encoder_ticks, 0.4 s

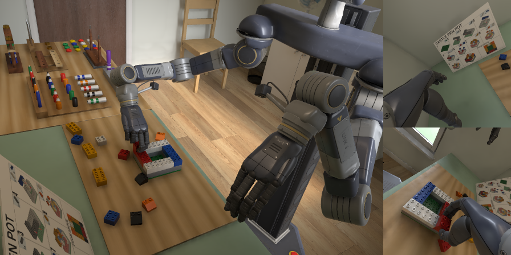R joints 65 61 -72 77 92 -86 -71, 480 -296 71, 0 0 -100, 22 97 1, 30, tips 15 23 124, 24 68 125, 7 69 125, -10 43 56, -22 41 51. L joints 20 66 -28 96 27 -116 22, 547 187 287, 0 0 -100, -100 0 0, 96, tips 15 12 123, 21 -106 124, 4 -106 125, -13 -107 122, -28 -104 102. Torso joints 513. Base. Camera 962 393 718, -61 -57 -55, -74 66 12
2784,2740,1231,2922,3098,1065,1244,30,15,23,124,24,68,125,7,69,125,-10,43,56,-22,41,51,2276,2798,1735,3139,2358,733,2300,96,15,12,123,21,-106,124,4,-106,125,-13,-107,122,-28,-104,102,513,0,0,2048

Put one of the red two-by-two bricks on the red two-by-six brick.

2790,2758,1254,2950,3096,1059,1304,47,15,16,124,24,78,125,7,77,125,-10,41,64,-21,39,58,2276,2798,1735,3141,2358,731,2301,96,15,12,123,21,-106,124,4,-106,125,-13,-107,122,-28,-104,102,513,0,0,2048
